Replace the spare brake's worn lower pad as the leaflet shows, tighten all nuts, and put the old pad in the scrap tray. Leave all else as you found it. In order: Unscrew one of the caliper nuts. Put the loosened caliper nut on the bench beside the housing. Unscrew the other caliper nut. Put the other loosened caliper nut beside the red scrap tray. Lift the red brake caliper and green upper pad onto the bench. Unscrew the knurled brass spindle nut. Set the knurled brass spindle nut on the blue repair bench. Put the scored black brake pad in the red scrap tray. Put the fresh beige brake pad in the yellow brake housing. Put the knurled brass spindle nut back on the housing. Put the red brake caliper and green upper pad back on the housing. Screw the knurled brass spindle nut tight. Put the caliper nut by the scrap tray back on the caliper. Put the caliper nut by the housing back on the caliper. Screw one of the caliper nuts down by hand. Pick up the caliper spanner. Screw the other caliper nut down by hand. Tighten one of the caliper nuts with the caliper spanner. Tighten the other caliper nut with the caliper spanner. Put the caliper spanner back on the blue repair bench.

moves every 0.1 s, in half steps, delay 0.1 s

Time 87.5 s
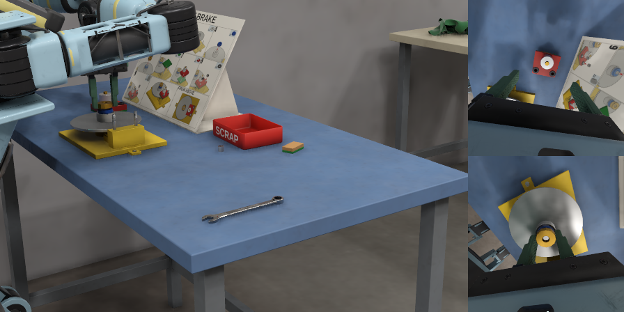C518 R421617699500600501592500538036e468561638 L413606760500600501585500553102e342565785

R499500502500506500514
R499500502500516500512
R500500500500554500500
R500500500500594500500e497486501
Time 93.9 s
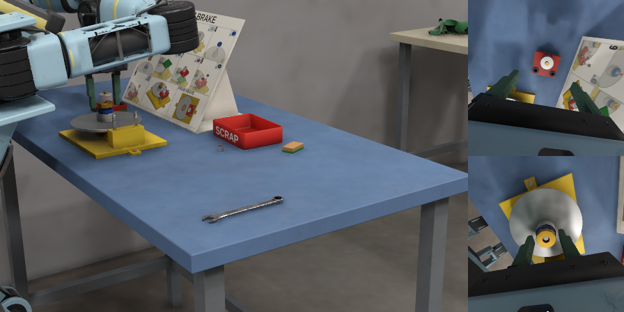C518 R421616700500600501592499539048e468562639 L413606760500600501585500553102e342565785

R501500498500614500500e498486499
R501500498499618502500
R500500500499618502500
R500502500500618500500e499482497
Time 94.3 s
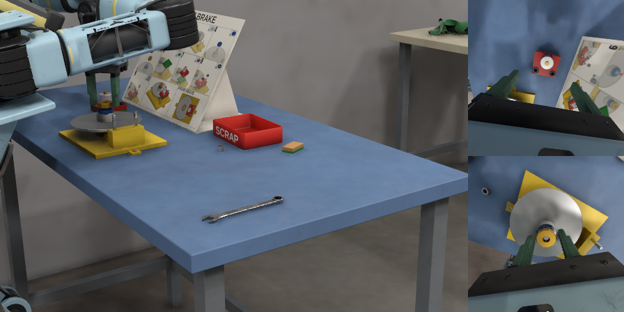C518 R421616699500600500590500457048e468559638 L413606760500600501585500553102e341564785

R500500500500618500500
R500498500500618500500
R500500500499616502500
R500500500501616503500e497480497
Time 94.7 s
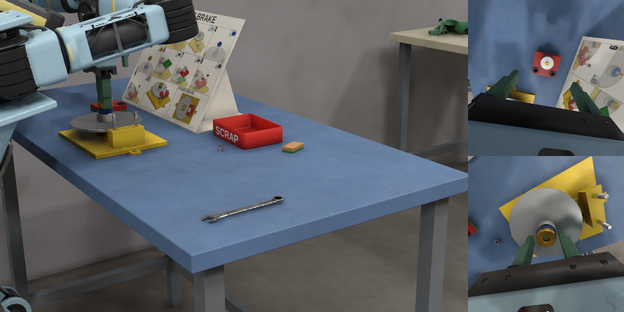C518 R421616699500600500514500401048e467556638 L413606760500600501585500553102e341564785

R500500500500618500500
R500500500500618500500
R500500500500618500500
R500500500500616500500e497482497
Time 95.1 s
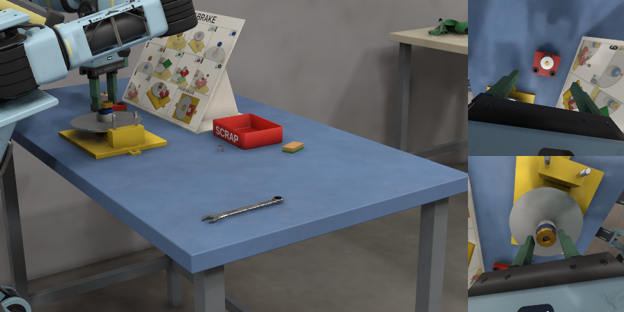C518 R421616699500600500432500426048e467552638 L413606760500600501585500553102e341564785

R500500500500618500500
R498500499499618502500e495476496
R500498500502618501500
R500500500500616500500
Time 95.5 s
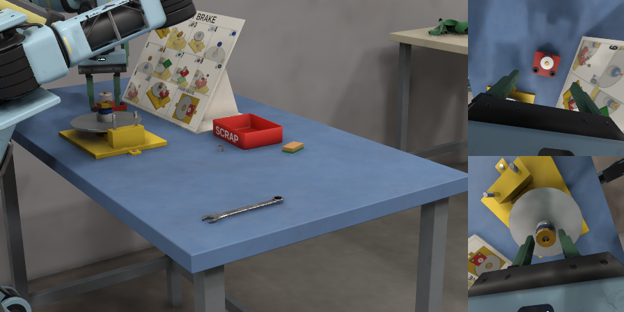C518 R421616699499600501400499494048e466548638 L413606760500600501585499553102e341564785

R500500500499618502500e489472500
R500500500500618500500
R501500498500618500500
R500500500500618500500
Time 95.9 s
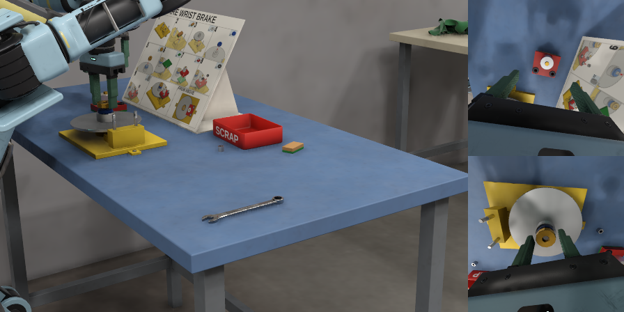C518 R421616699500600501432499574048e464542637 L413606760500600501585500553102e341564785

R500500500499616502500
R500500500500616500500e482466501
R500500500500616500500
R500498500500608500500
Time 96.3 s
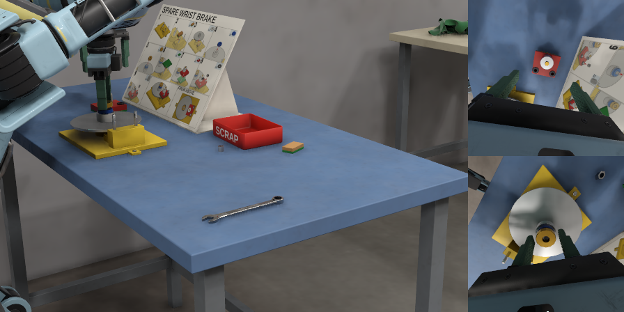C518 R421616699500600501514499599048e460536638 L413606760500600501585500553102e341564785

R500500500500568500500
R500500500500526500500
hold
hold
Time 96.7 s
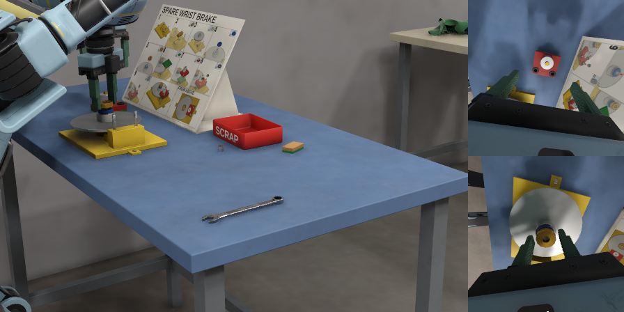C518 R421616699501600501553499585048e458532638 L413606760500600501585500553102e341564785

R500500500500494500460
R500500500500484500460
R500500500500446500460
R500500500500406500490
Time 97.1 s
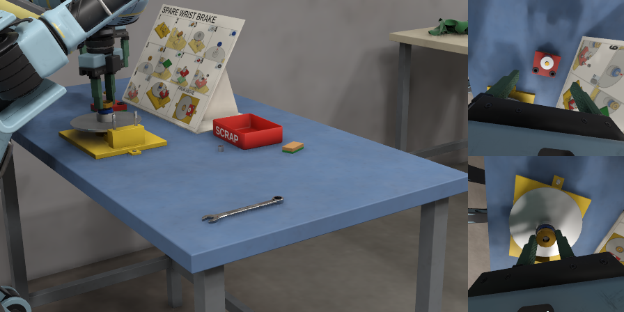C518 R421616699501600501544499590036e458532638 L413606760500600501585500553102e341564785

R500500500500386500490e517526496
R500498500500384500490
R500498500500382500500
R500498500500382500500
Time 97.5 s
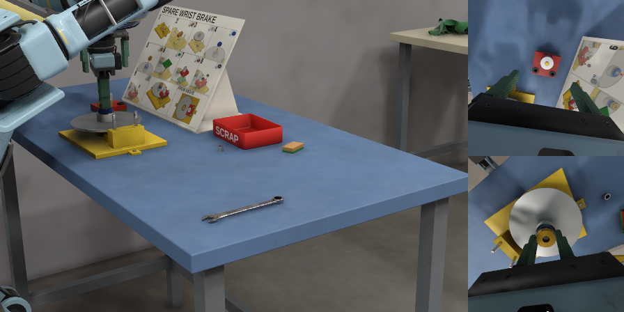C518 R421616699500600501462499593036e462538637 L413606760500600501585500553102e341564785

R500498500501382498500
R500500500501382498500
R500500500500384500500e509522500
R500500500500382500500
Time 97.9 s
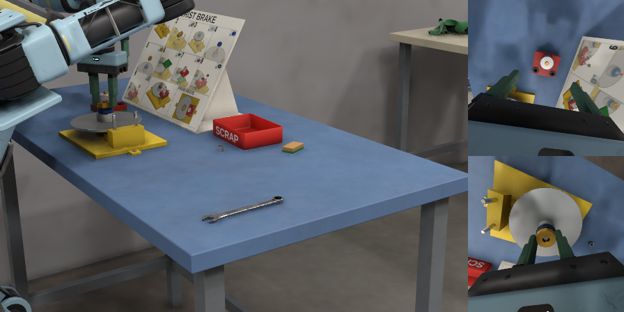C518 R421616699499600501405499530036e465545637 L413606760500600501585499553102e341564785

R500500500501382498500
R500500500501382498500
R500498500501382498500e504516502
R500498500501382498500
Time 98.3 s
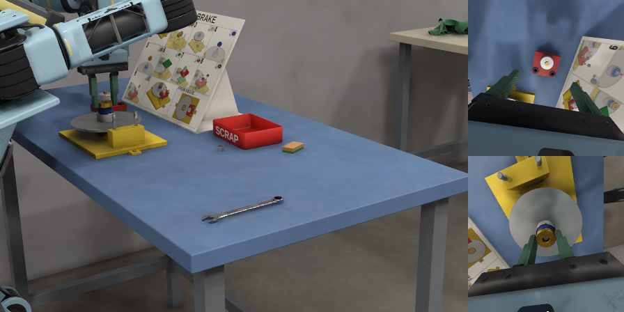C518 R421616699499600500416499446036e467551638 L413606760500600501585500553102e341564785

R500498500501382498500
R500498500503382499500
R500498500503382499500e501512503
R500498500503382499500
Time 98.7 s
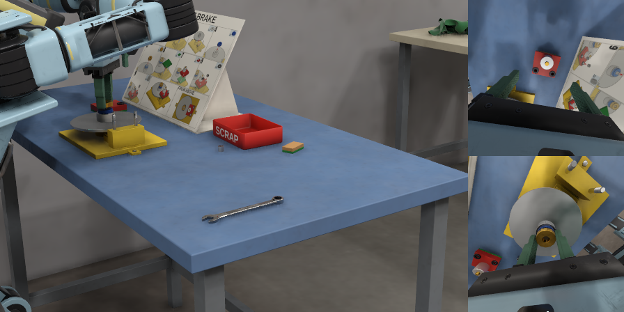C518 R421616699500600499500499400036e467555638 L413606760500600501585500553102e341564785

R499498502503382499500
R499498502502382501500
R499498502502384501500
R499498502502382501500e503508497
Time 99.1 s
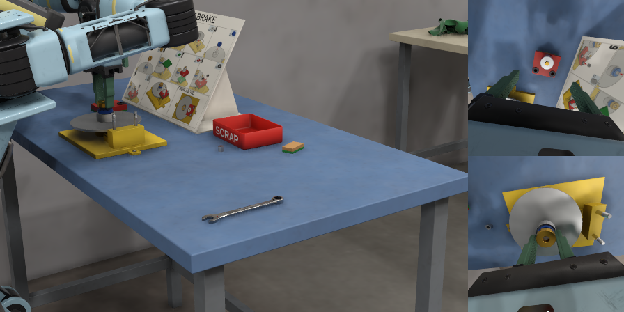C518 R421616699500600500569500428036e468558638 L413606760500600501585500553102e341564785

R500498500502382501500
R500498500500384500500
R500498500500382500500
R499498502500390500500
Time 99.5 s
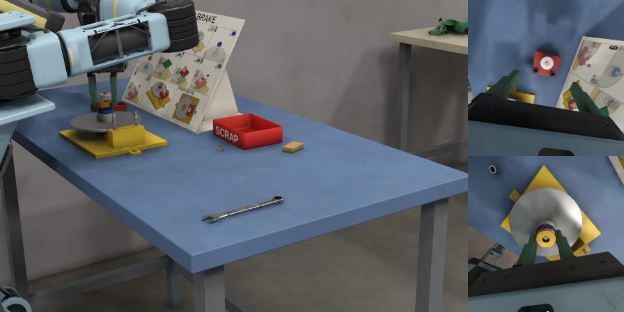C518 R421616699500600500598500519036e468561638 L413606760500600501585500553102e341564785

R499498502500432500500e500500500
R499500502502476501500
hold
hold
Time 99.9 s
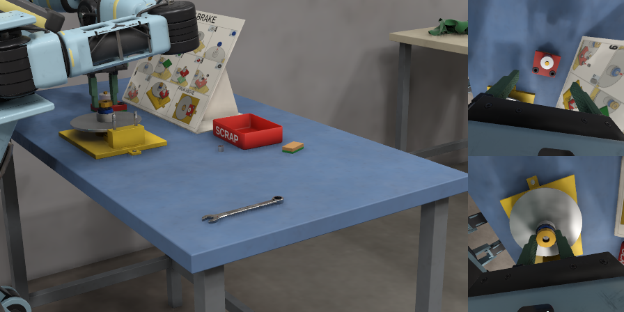C518 R421616699500600501588499548036e468562638 L413606760500600501585499553102e341564785

R499500502500504500514
R499500502500516500512
R500500500500554500500
R501500498502594501500
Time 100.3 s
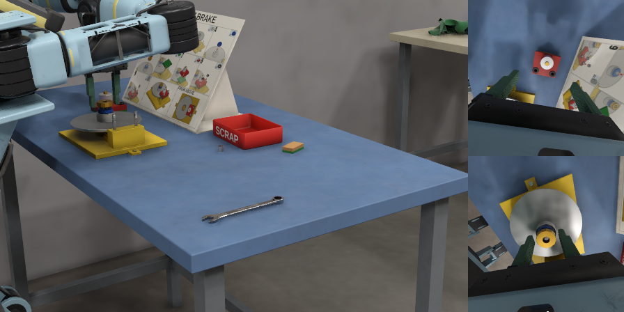C518 R421616700500600500592500539048e468562639 L413606760500600501585500553102e341564785

R501500498502614501500
R500500500500618500500e498484499
R500500500499618502500
R500500500499618502500
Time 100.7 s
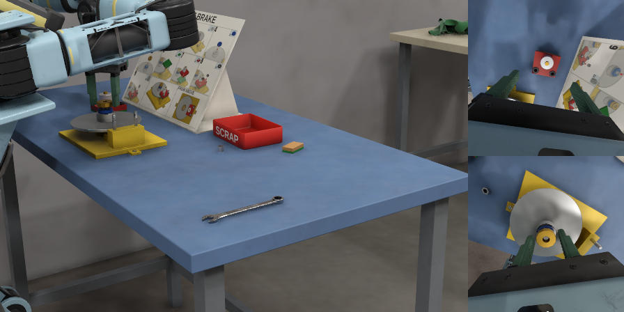C518 R421616699501600501591500458048e468560638 L413606760500600501585499553102e341564785

R500500500499618502500e498486499
R500500500500618500500
R500500500500618500500
R500500500500616500500e496484500
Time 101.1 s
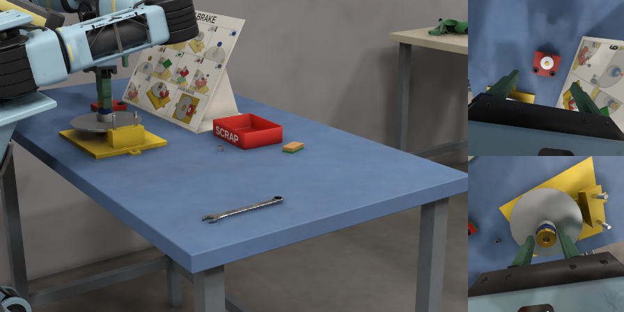C518 R421616699500600500524500403048e468557638 L413606760500600501585500553102e341564785

R500500500500616500500
R500500500499616502500e497480497
R500498500501618503500
R500500500500618500500
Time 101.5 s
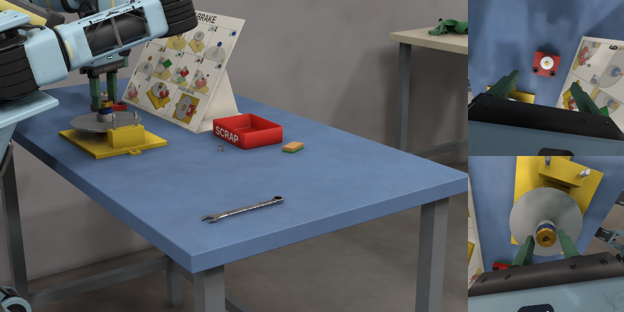C518 R421616700499600500441499419048e467553638 L413606760500600501585499553102e341564785

R500500500500618500500
R500500500500618500500e495476496
R500500500500616500500
R500500500500616500500
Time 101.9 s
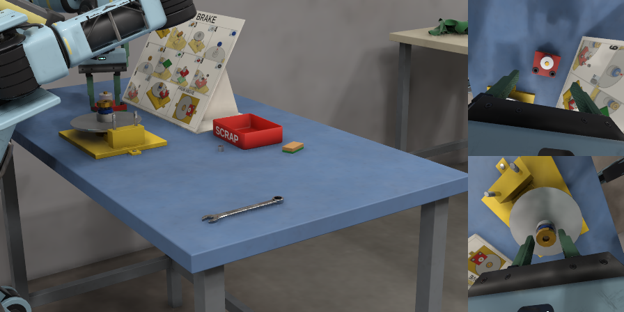C518 R421616699499600501400499494048e466549637 L413606760500600501585500553102e341564785

R500500500500618500500e490470498
R501500498500618500500
R500498500500618500500
R500500500499616502500
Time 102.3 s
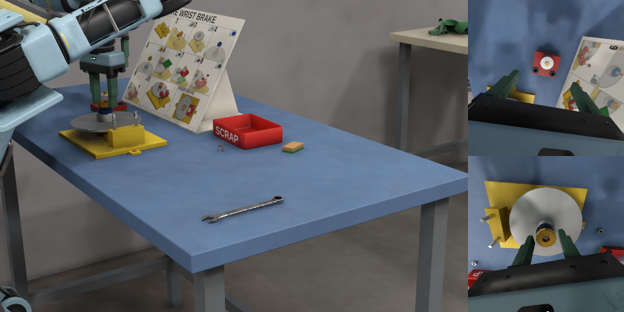C518 R421616699500600501432499573048e464543637 L413606760500600501585500553102e341565785

R500500500499616502500e487472501
R500500500500618500500
R500500500500618500500
R500500500500608500500e479466502
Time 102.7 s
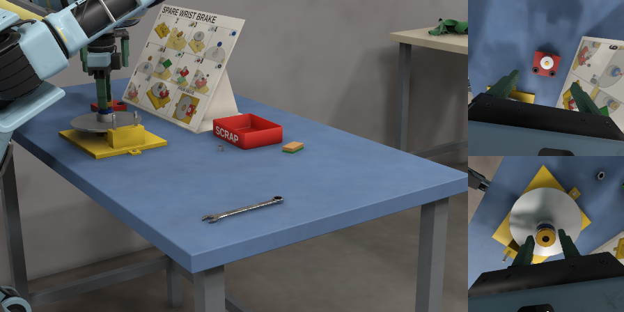C518 R421616699500600501513499599048e461537637 L413606760500600501585500553102e341564785

R500498500500568500500
R500500500500524500500
hold
hold
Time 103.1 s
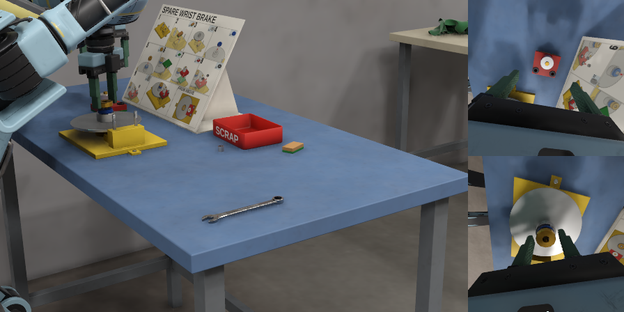C518 R421616700500600501552499585048e458532638 L413606760500600501585500553102e341564785

R500500500500496500460
R500500500500484500460
R500500500500446500460
R500500500500406500463
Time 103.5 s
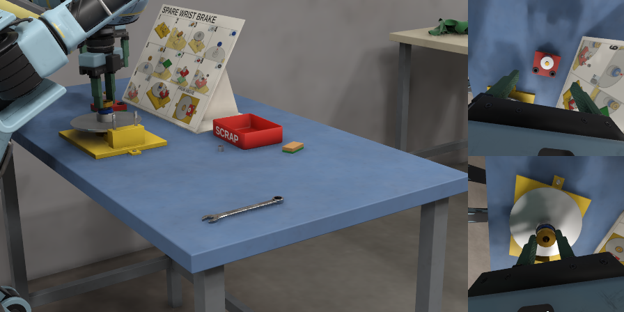C518 R421616699500600501543499590037e458532638 L413606760500600501585500553102e341564785

R500500500500386500500
R500500500500382500500
R500500500500382500500
R500500500500382500500e512524499
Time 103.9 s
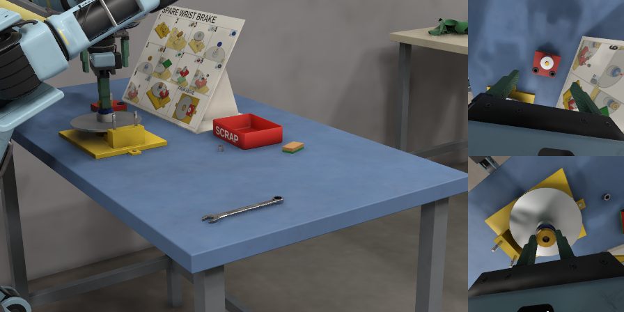C518 R421616699500600501462499593036e462539637 L413606760500600501585500553102e341564785

R500500500500382500500
R500500500501384498500
R500500500503382499500
R500500500500382500500
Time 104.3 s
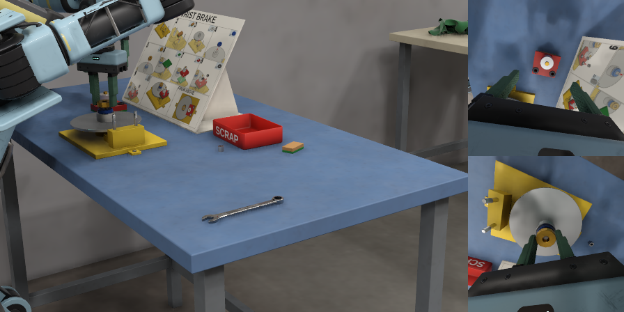C518 R421616699499600501405499530036e465545637 L413606760500600501585500553102e341564785

R500500500500382500500e506520501
R500500500501382498500
R500500500501382498500
R500500500501382498500
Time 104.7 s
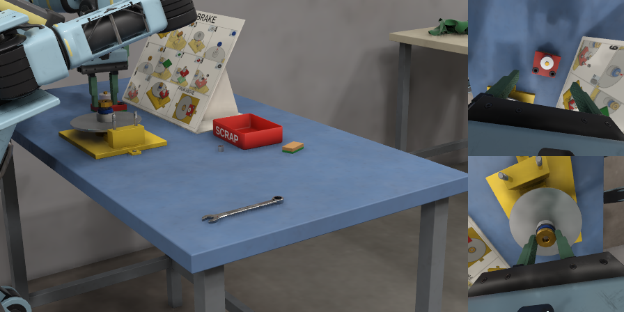C518 R421616699499600500416499445036e466550637 L413606760500600501585500553102e341565785

R500500500501384498500e504516502
R500500500501382498500
R500500500500382500500
R500500500502384501500
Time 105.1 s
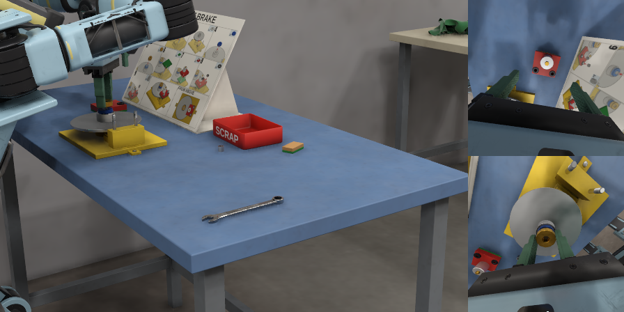C518 R421616699500600500490500401036e467555638 L413606760500600501585499553102e341564785

R500500500502382501500e503510499
R499500502500382500500
R499500502500382500500
R499500502502384501500
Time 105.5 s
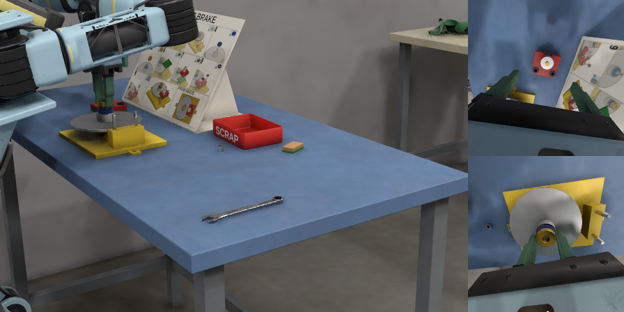C518 R421616699500600500570500429036e468557638 L413606760500600501585500553102e341564785

R499500502503384499500
R499500502501382498500
R499500502500382500500e499504502
R499500502500390500500
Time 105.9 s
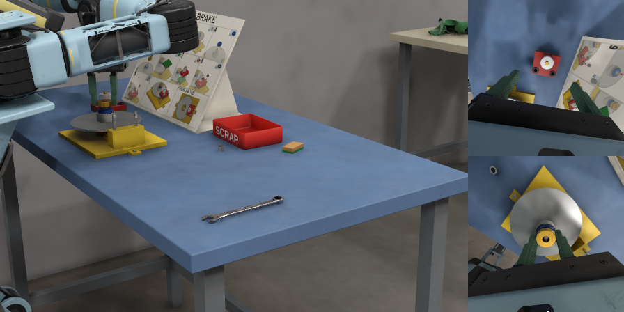C518 R421615699500600500598500519036e468561638 L413606760500600501585500553102e341564785

R499500502501430498500
hold
hold
hold
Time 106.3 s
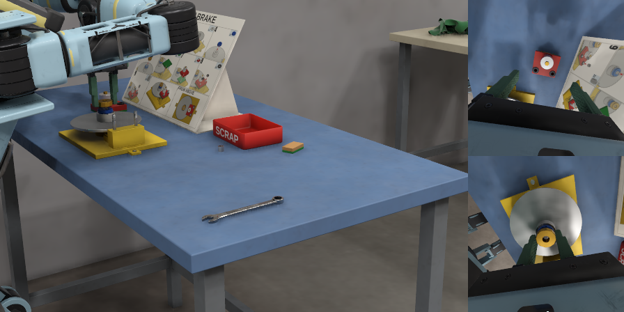C518 R421615699500600501588499548036e468562638 L413606760500600501585500553102e341564785

R499500502500504500514
R499500502500514500512
R499500502502552501500
R500500500500588500500
R501500498500604500500
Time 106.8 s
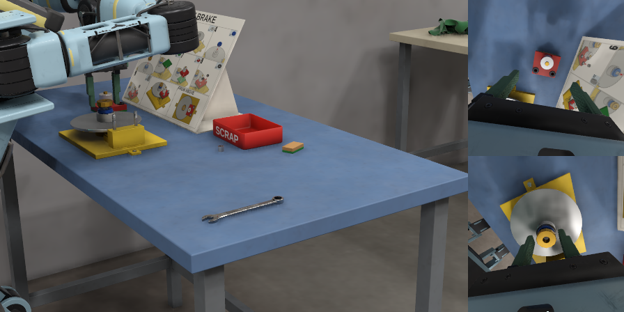C518 R421615700500600501595500532048e468562638 L413606760500600501585500553102e341564785

R500500500500608500500e497486501
R500500500500608500500
R500500500500608500500
R500500500499608502500e498486499
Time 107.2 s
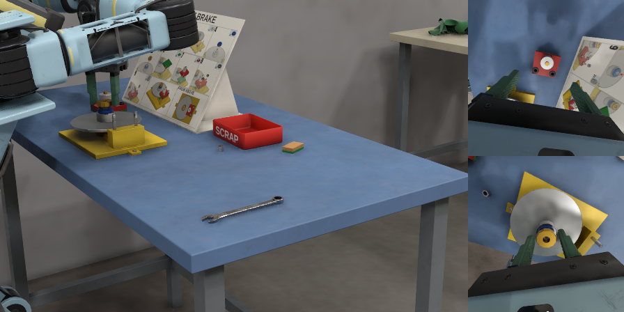C518 R421615699501600500589500455048e468559638 L413606760500600501585500553102e341564785

R500500500499606502500
R500498500500608500500
R500498500500608500500
R500500500502606501500e496482498
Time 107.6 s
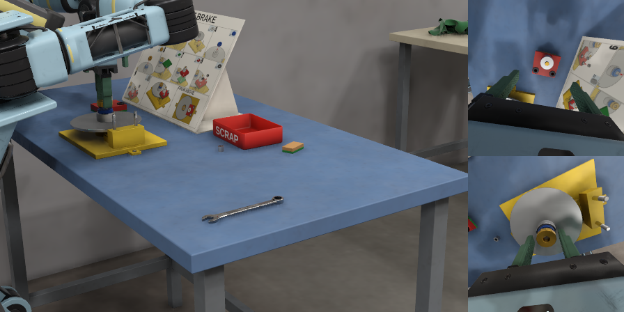C518 R421615699500600500519500402048e467556638 L413606760500600501585500553102e341564785

R500502500502606501500
R500500500500608500500
R500500500499608502500
R500500500499608502500e498480495
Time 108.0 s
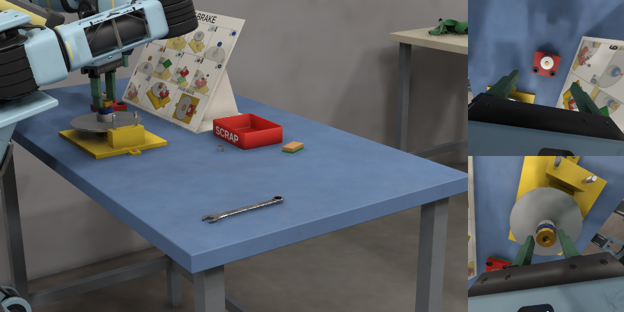C518 R421615699500600500452500413048e467553638 L413606760500600501585500553102e341564785

R501500498500608500500
R500500500500608500500
R500500500500600500500
R500500500500562500500
